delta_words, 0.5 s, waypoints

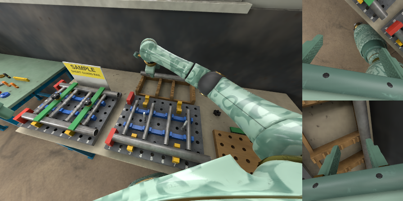R 15 378 547, 12 86 49, 20 -50 84, 51. L -393 197 109, 1 100 0, 97 -1 26, 110. Base. Head -15 51. Camera 524, 0 77 63, 100 0 0

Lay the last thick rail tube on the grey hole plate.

R left 2 down 25 away 50 tipaway 4 ccw 1 tipright 1 L right 0 tipaway 0 B500500501
